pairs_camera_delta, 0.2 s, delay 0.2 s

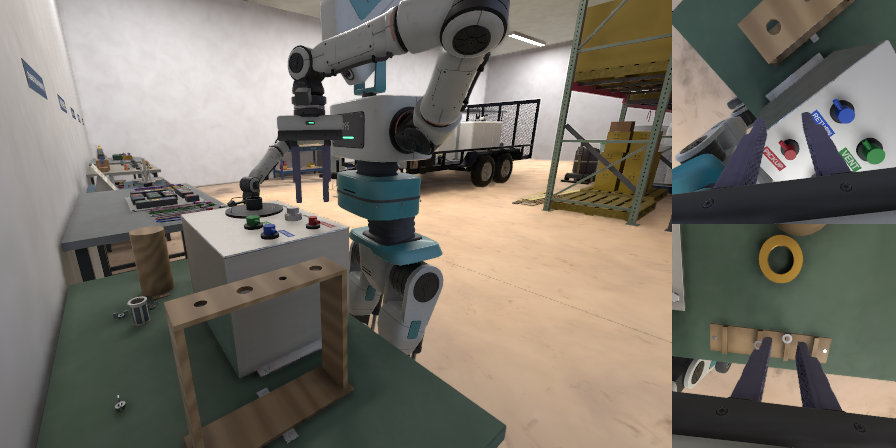R -335 92 1303, 2 96 29, -58 -23 79, 32. L -51 -61 678, 1 96 28, -99 4 -10, 47. Base. Camera 522, -2 -96 -28

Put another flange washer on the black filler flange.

R: position x=-2 y=+13 z=+11 rotation rx=+0.0 ry=-1.0 rz=+0.2 | L: position x=+0 y=+0 z=+0 | base forward=+0 left=+0 turn_left=+0.0
